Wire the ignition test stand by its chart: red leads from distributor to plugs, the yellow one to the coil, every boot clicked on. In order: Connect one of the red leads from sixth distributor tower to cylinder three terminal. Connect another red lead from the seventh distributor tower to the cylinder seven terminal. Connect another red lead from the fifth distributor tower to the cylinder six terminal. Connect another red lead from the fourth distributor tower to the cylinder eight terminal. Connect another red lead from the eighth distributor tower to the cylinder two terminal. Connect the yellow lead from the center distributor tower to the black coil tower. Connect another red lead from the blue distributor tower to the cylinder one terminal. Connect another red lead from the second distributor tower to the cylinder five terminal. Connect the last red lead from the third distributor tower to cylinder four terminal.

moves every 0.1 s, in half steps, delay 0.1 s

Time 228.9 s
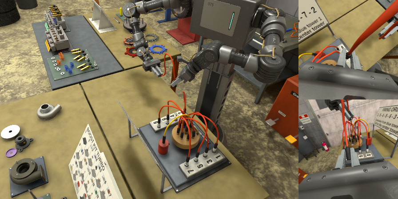C543 R522706527547517414412499452015e474649627 L534683483441580511535513593014e628625442

R533572483498514498500 L512456442496504499500
R531566483498512498500 L511460448498504498500
R524550487498510498500 L507468459498502498500
R517532492498508498500 L505480474
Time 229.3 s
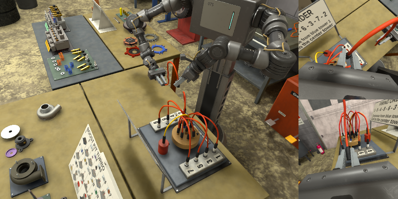C543 R527719524540515410409500459015e479660623 L536675473442581511538515591014e632620440

R507516496 L501490487
hold
R500500500
hold
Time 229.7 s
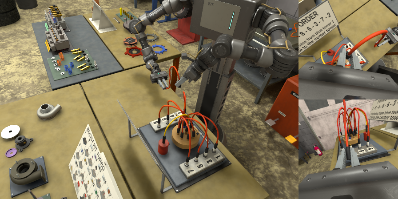C543 R529724523537514408407500463015e482666622 L537672469443581510538515591014e633618439

hold
R500500500500500500525
hold
hold
hold
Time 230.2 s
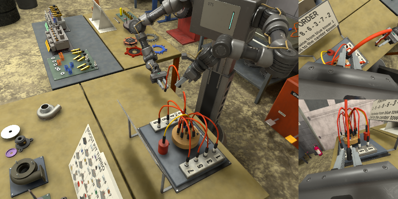C543 R529724523537514408407500463029e482666622 L537672469443581510538515591014e633618439

hold
hold
R500498502505500503540e491486496
R498498509513500505540
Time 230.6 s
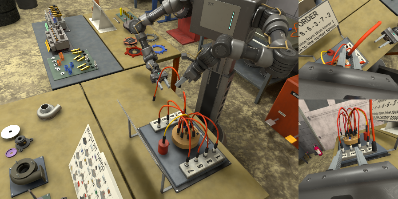C543 R529724523537514408407500462040e482666622 L537672469443581510538515591014e633618439

R491498516524500509540
R485496524538498514532
R483492532549498518500
R480490539558498520500
